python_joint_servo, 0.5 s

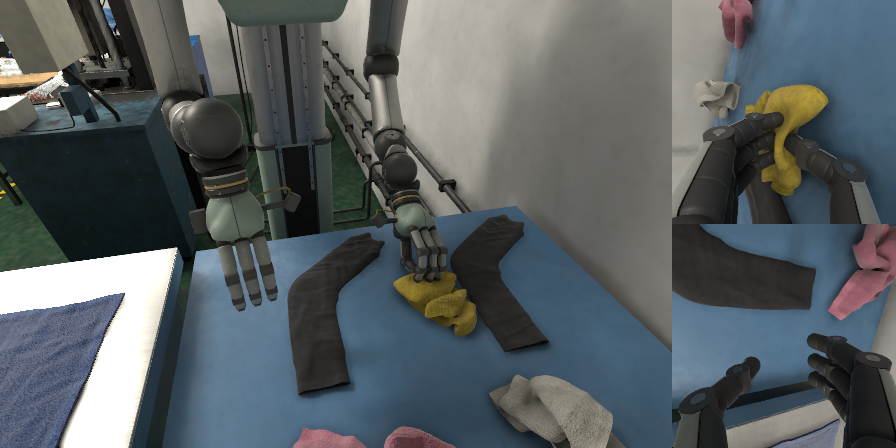R joints 1 2 -14 110 -9 -89 14, 525 -127 982, 37 6 -93, 92 14 37, 50, tips 0 -35 145, 23 32 146, 0 33 147, -23 33 146. L joints -27 4 -10 101 8 -18 20, 466 191 867, 83 -3 -56, -54 -29 -79, 6, tips 0 9 141, 23 -9 144, 0 -15 146, -23 -12 145. Torso joints 935. Base. Camera 898 -68 1378, -77 15 -62, 21 98 -2
right.servo_j([0.015, 0.034, -0.245, 1.920, -0.154, -1.545, 0.251])
right.gripper.move(0.050)
right.move_thumb(0.000, -0.035, 0.145)
right.move_index(0.023, 0.032, 0.146)
right.move_middle(0.000, 0.033, 0.147)
right.move_ring(-0.023, 0.033, 0.146)
left.servo_j([-0.467, 0.070, -0.179, 1.763, 0.143, -0.314, 0.346])
left.gripper.move(0.006)
left.move_thumb(0.000, 0.009, 0.141)
left.move_index(0.023, -0.009, 0.144)
left.move_middle(0.000, -0.015, 0.146)
left.move_ring(-0.023, -0.012, 0.145)
torso.move(0.935)
base.move(0.000, 0.000, 0.000)

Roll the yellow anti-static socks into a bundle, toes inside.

right.servo_j([0.015, 0.033, -0.244, 1.919, -0.155, -1.545, 0.250])
right.move_index(0.023, 0.033, 0.146)
right.move_middle(0.000, 0.033, 0.146)
left.servo_j([-0.452, 0.066, -0.177, 1.805, 0.143, -0.445, 0.338])
left.gripper.move(0.000)
left.move_thumb(0.000, 0.003, 0.140)
left.move_index(0.023, -0.007, 0.144)
left.move_middle(0.000, -0.007, 0.144)
left.move_ring(-0.023, -0.007, 0.144)
